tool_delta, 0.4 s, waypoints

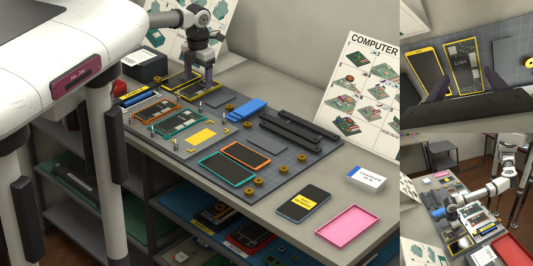R -20 1026 1910, 0 100 0, 70 0 -72, 80. Base. Camera 1929, -1 54 84, 100 2 0

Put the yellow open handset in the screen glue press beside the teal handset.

R499500522 B500500500
